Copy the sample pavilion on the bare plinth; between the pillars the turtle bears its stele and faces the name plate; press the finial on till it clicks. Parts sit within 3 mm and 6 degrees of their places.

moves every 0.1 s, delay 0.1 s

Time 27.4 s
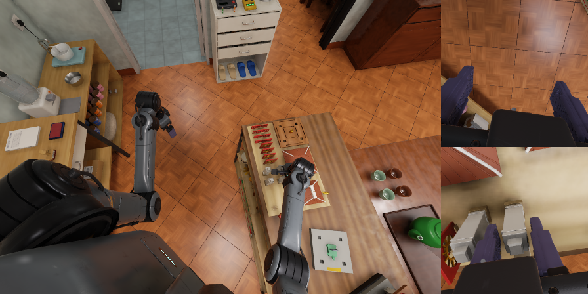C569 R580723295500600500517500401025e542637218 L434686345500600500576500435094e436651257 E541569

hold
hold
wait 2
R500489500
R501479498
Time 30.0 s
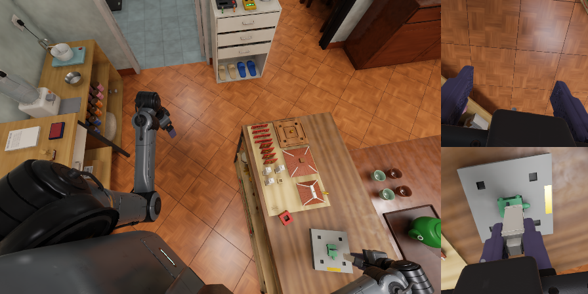C569 R637705206500600500494500400023e550647181 L434686345500600500576500435094e436651257 E541569

R513522478
R506526490
R502523497
R501517500
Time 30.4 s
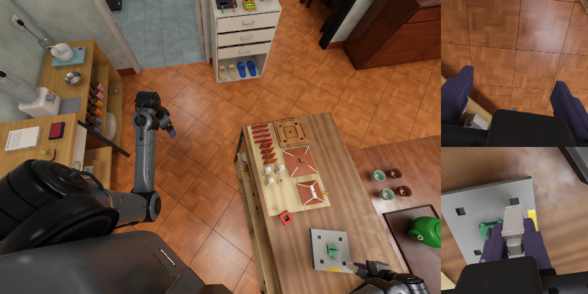C569 R641716200500600500493500400023e553646181 L434686346500600500576500435094e436651257 E541569

R500509500
hold
hold
hold
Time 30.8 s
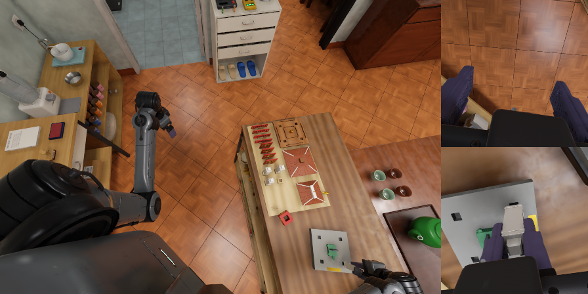C569 R641717200500600500493500400023e553646181 L434686345500600500576500435094e436651257 E541569

R500503500
R500506500
R500506500
R500505500
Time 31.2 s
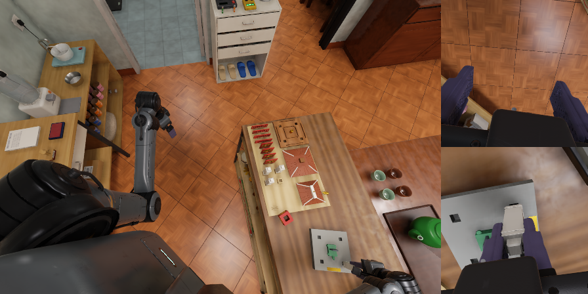C569 R641719200500600500493500400023e554646181 L434686345500600500576500435094e436651257 E541569

R500505500
R500505500
R500505500e502499497
R500504500
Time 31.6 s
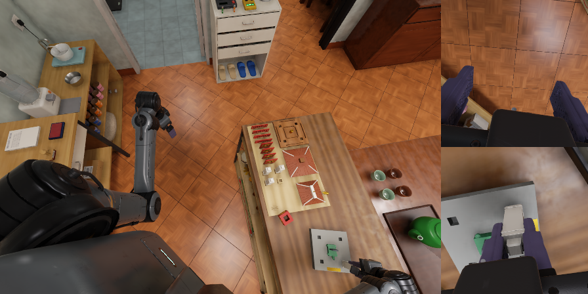C569 R641721200501600500492500400023e554646181 L434686346500600500576500435094e436651257 E541569

hold
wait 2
R500500500500500500515
hold
hold
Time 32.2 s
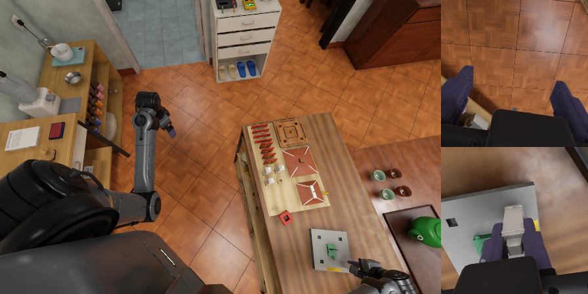C569 R641722200500600500493500400023e555646180 L434686345500600500576500435094e436651257 E541569

hold
hold
hold
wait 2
R500487500
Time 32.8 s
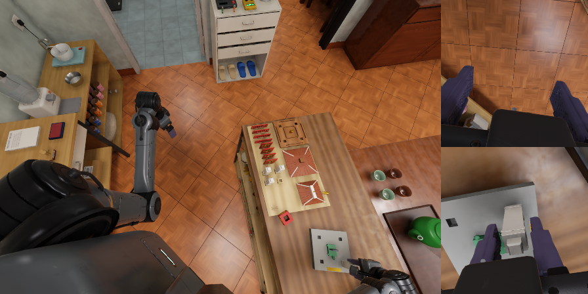C569 R641721200500600500493500400038e555646180 L434686345500600500576500435094e436651257 E541569

R499474500
R498470502
R496473505500499500500
R489481513500494500500
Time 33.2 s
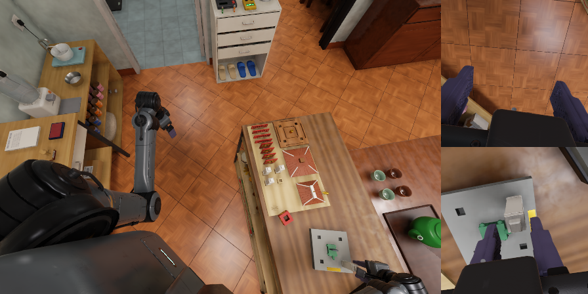C569 R640710201501600500493500400038e551647180 L434686345500600500576500435094e436651257 E541569

R481489522500488501500
R475495529500484501500
R474498532500482500500
R473500533500481500500
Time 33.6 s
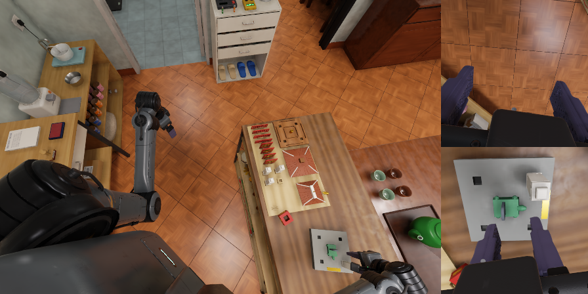C569 R630707213501600500516500401038e545649181 L434686345500600500576500435094e436651257 E541569

R472500532500481500500
R472499533500481500500
R472499532500482501500
R473499533500482501500
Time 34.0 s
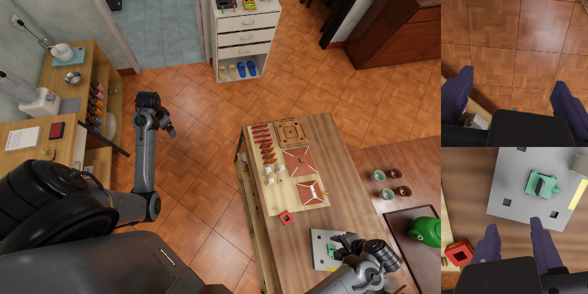C569 R616706229500600500547500412038e539650182 L434686345500600500576500435094e436651257 E541569

R473499533500481500500
R473499532500481500500
R472500532500482500500
R472499533501482500500
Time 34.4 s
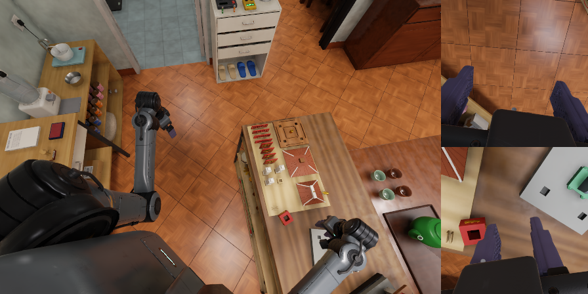C569 R605706242501600499568499426038e536650183 L434686345500600500576500435094e436651257 E541569

R473499533501482501500
R473499533500482501500
R473499533500481500500
R472499532500481500500
